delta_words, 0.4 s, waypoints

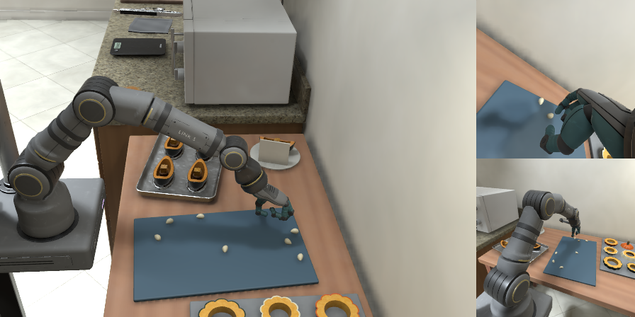R 125 818 910, -1 100 4, 97 2 -22, 14, tips 14 21 90, 14 58 92, 5 37 62. Base. Camera 1746, 3 58 82, 100 -5 0

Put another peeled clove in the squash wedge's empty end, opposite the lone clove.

R right 64 down 19 near 77 tipnear 2 tipright 1 close 1t500500500i500500500m500500499 B500500500
